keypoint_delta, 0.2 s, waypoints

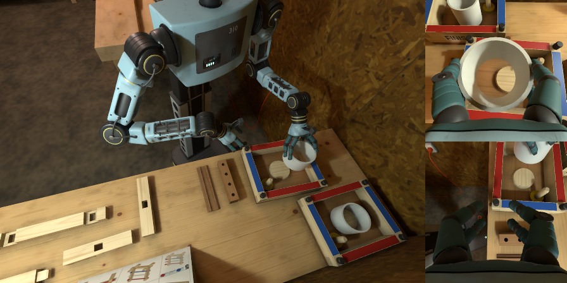R 138 705 422, 63 75 19, 28 1 -96, 40, tips 18 -28 131, 19 28 131, -19 29 131, -19 -28 131. L 406 730 380, 20 72 -66, -96 1 -28, 110, tips 19 62 131, 19 -64 132, -19 -61 132, -19 60 132. Base. Camera 906, 3 86 50, 100 -4 0

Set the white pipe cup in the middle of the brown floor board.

R500500500498500504501500496t500500500i500500500m500500500r500500500 L458539479512499505484500495t500481503i500531505m500532503r500469503 B500500500
